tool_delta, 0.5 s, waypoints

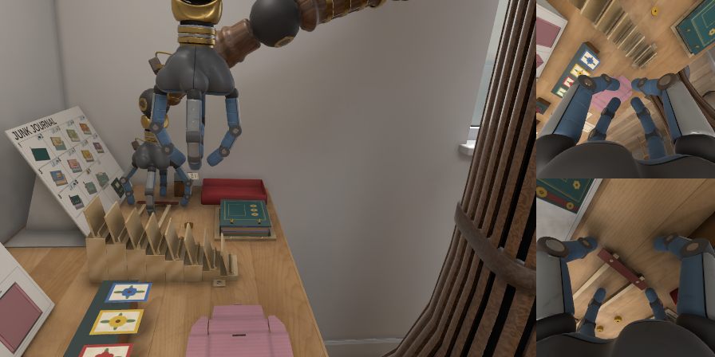R -302 412 1022, 0 100 0, 100 0 7, 132, tips 0 -76 179, 75 0 179, 0 75 179, -75 0 179. L -115 165 625, 0 100 0, -12 0 99, 36, tips 0 28 178, 27 0 179, 0 -28 178, -28 0 179. Base. Camera 434, 2 30 95, 100 -6 0

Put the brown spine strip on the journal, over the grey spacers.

R499500501500500500493t500504500i495500500m500495500r505500500 L500499500500500500501t500500500i500500500m500500500r500500500 B500500500
